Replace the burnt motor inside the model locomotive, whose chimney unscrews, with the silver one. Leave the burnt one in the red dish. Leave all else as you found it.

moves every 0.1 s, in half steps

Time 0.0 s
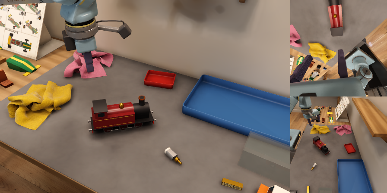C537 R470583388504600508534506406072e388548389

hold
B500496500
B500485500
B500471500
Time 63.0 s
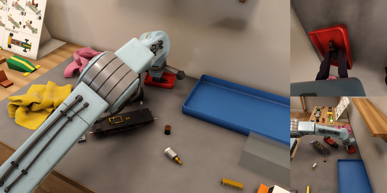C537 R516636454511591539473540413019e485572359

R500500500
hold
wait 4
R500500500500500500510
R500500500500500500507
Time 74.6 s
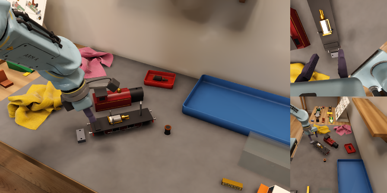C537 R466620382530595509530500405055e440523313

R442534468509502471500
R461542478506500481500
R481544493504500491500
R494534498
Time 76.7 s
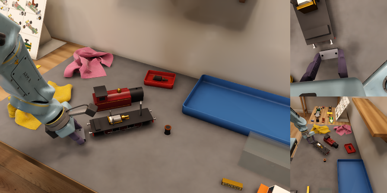C537 R459637379541590513530500404044e443526323

hold
hold
hold
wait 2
R500474500
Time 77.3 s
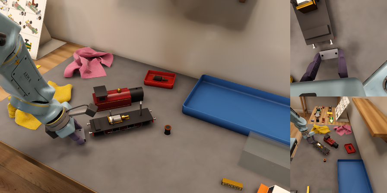C537 R459637379541590513530500404044e444526323

R506446502
R525430508
R548428519
R567444527500498500500e510500480
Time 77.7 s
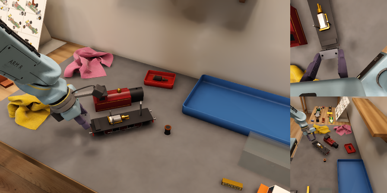C537 R466622382541590513530500405044e435522315

R576466530
R562492522
R537506515
R517508507
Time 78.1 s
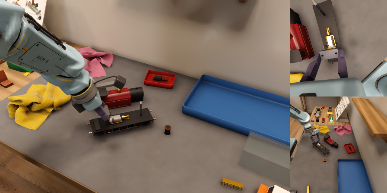C537 R477620386541590513531500405044e444524315

hold
hold
hold
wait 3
R511500504500498500500
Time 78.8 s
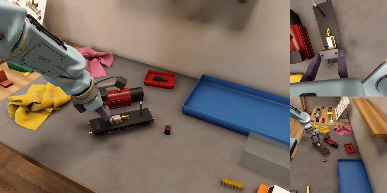C537 R477621386541590513531500405044e444525316

R520500508498496499500
R519504506
R509506504
hold
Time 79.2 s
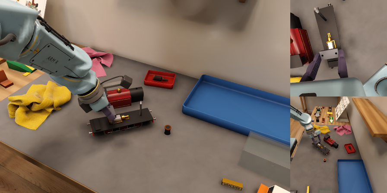C537 R481622387541590513532499405044e447526317

R500502500
hold
R500500500
hold
R502500501
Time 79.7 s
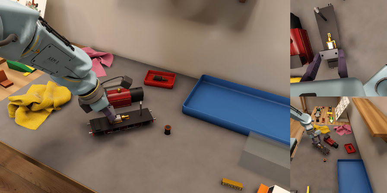C537 R481622388541590513532499405044e447526317

hold
R502502501
R502504501
R500508500
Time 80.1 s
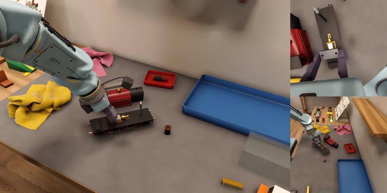C537 R481622388541590513532499405044e448526317

R500510500
R500512500
R500510500
R500510500
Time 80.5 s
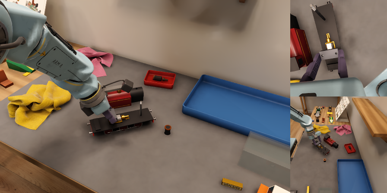C537 R481625388541590513532499405044e449527318

R500510500
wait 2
R500502500
hold
R500502500500500500510
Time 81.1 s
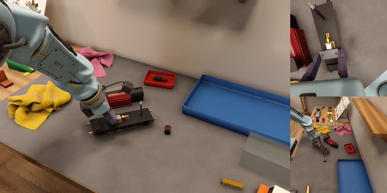C537 R481626388541590513532499405044e450527319

hold
hold
hold
hold
R501500496
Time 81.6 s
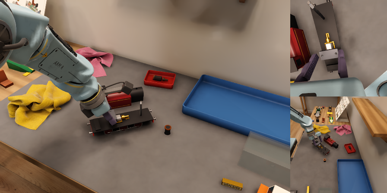C537 R481626388541590513532499405055e450527319

R503498493
hold
R501500498
hold
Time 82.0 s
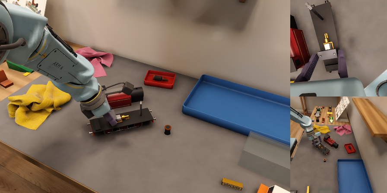C537 R482626387541590513532499405055e450527318

hold
R500476504
R502454512500500500505
R509452538
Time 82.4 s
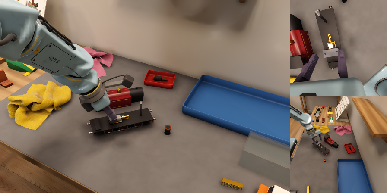C537 R482619389541590514532499405059e447526317

R520462570500502500510
R524480591
R524494598500502500505
R524506596502504501500
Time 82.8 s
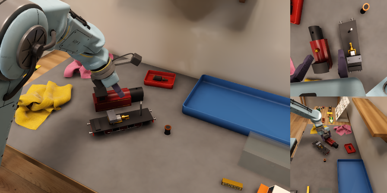C537 R487616408541590513530500405070e456531327

R521514582e546544563
R514522553
R506528524
R500518504
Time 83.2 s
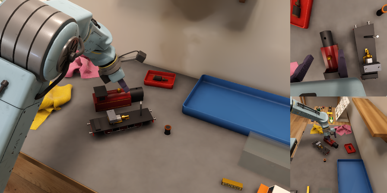C537 R489621418541590513529500404070e463539337

hold
R500502500
hold
hold
hold
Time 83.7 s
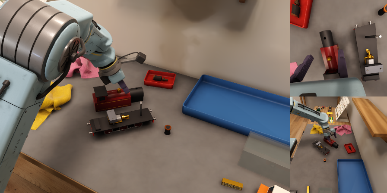C537 R489621418541590513530500405070e464539338

R502522501
R502542501
R502550501
R499544502500500500494
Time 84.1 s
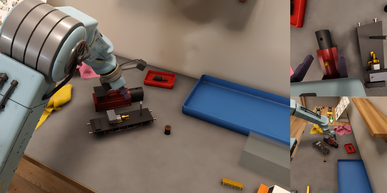C537 R490628418541590513529500404070e466541340

R497532507
R497516512
hold
hold
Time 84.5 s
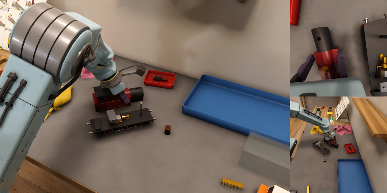C537 R489633420541590513529500404064e467544343

hold
R500500500500500500460
R500500500500500500460
R500500500500500500460
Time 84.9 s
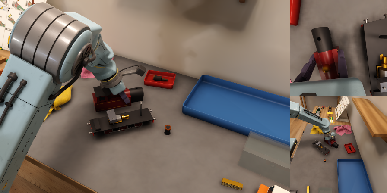C537 R489633420541590513529500404055e467544343

R500500500500500500490
R500500500500500500490
R500500500500500500490
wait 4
R498474499
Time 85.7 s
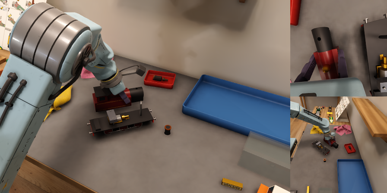C537 R489633420541590513529500404054e467544343

R500448496
R499424480
R500414461500498500500e474458440
R499422442
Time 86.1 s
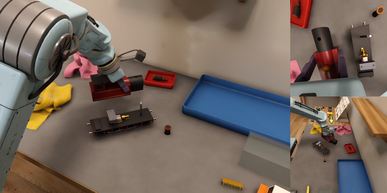C537 R489616414541590514531500405054e462537335

R499444433501498503500
R499466442
R500480457500498500500
R500492478
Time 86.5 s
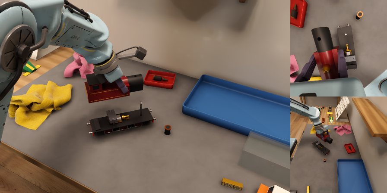C537 R489609403540590515532501405054e455529322

hold
hold
hold
hold
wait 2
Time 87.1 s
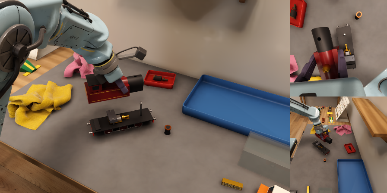C537 R489609402540590514532501405054e454529321

R506500481
R513502462
R517500453498500499500
R516502455
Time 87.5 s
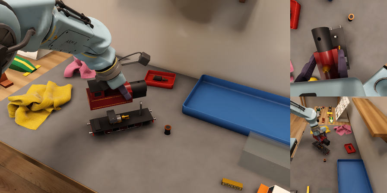C537 R492609394541590514532500405054e452527317

R510504463
R506506479
hold
R501500498500502500500
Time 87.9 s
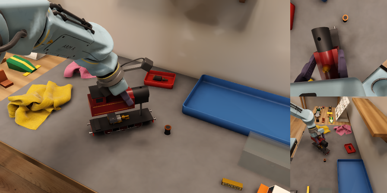C537 R493610390541590513532500405054e450526315

hold
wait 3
R500502500
R500504500
R500506500
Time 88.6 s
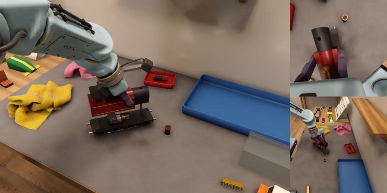C537 R493611390541590513531500405054e450526315

R500506500
R500506500
R500498500
hold
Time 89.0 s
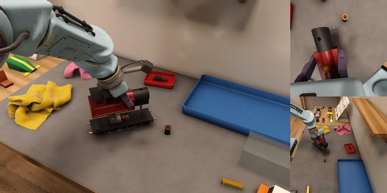C537 R493612390541590513531500405054e450526315

hold
hold
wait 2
R500496500
R499492502
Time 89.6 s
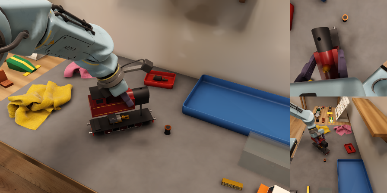C537 R493611390541590513531500405054e450526315

R496488511
R492486525
R486490540
R483498549
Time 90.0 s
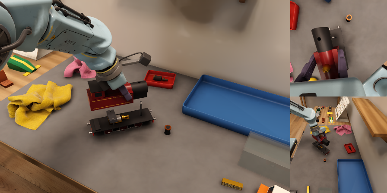C537 R492609396541590513531500405054e451527317

R486500542
R491500529
R497500514
R498500506
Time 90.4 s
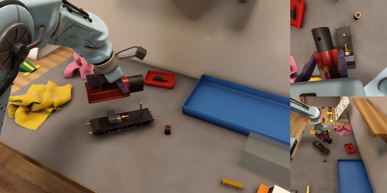C537 R489609402541590513531499405054e454529322

hold
R500498500
hold
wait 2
R506500481
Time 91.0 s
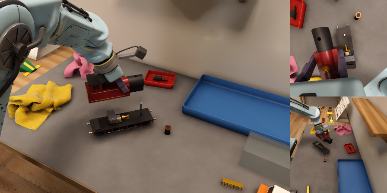C537 R489609402541590513531500405054e454529322

R511502461
R515500452500498500500
R515502452
R512504464
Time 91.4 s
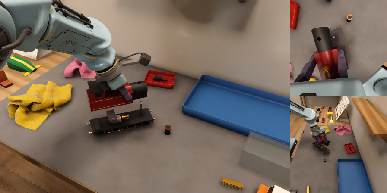C537 R492609393541590513532499405054e450526316

R506504479
hold
R501500498
hold
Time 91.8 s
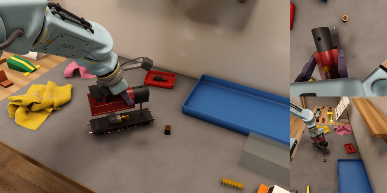C537 R493610390541590513532499405054e449526315

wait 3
R500502500
R500504500
R500504500
R500506500
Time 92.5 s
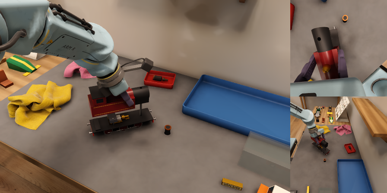C537 R493611390541590513532499405054e450526315

R500506500
R499506502
R499506502
R500506500
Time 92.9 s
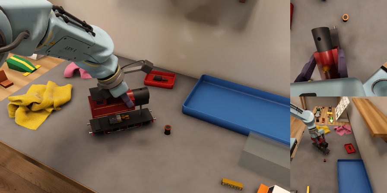C537 R493612391541590513532499405054e450526316

R500506500
R500506500
R500506500
R498506499
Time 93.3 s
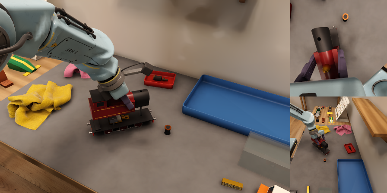C537 R493614390541590513532499405054e451527316

R500508500
R500510500
R500512500
R500510500
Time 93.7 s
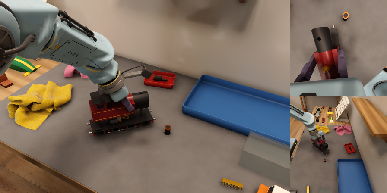C537 R493616391541590513532499405054e452527317

R500510500
R498510499
R500510500
R500510500
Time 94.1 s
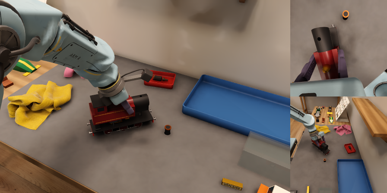C537 R493618390541590513532499405054e453528318

R500510500
R500510500
R500510500
R500510500
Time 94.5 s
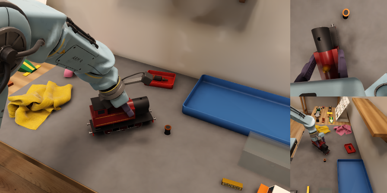C537 R494620390541590513532499405054e454528319

R500510500
R500510500
R498510499
R498510499
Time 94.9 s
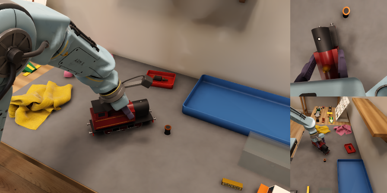C537 R493623390541590513532499405054e455529320

R500510500
R500508500
R500508500
R500506500
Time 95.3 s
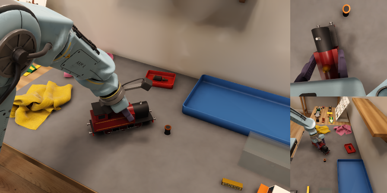C537 R493625391541590513532500405055e456529320

R500500500
hold
hold
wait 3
R501500498500500500514
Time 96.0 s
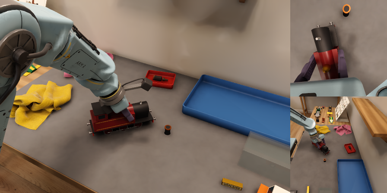C537 R493625391541590513532500405054e456529320

hold
hold
hold
hold
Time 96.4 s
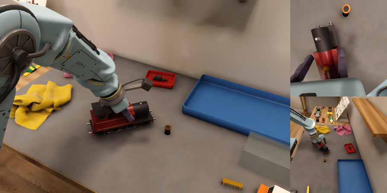C537 R494625390541590513532500405069e456529320

R502500494
R504498489
hold
hold
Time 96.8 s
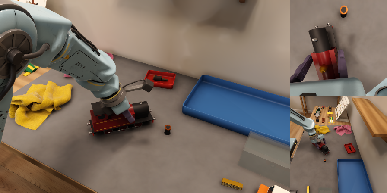C537 R494625389541590514532500405069e456529319

hold
R501476498499500502500
R507452498499504504490
R525444497501512513500
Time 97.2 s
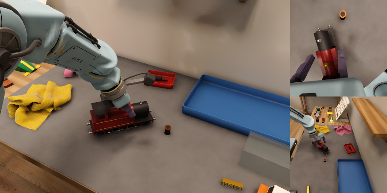C537 R495618389539591512530500405061e454528317

R547452495501520524482
R561474492501528530500
R566500492498530533485
R568514492495532535500
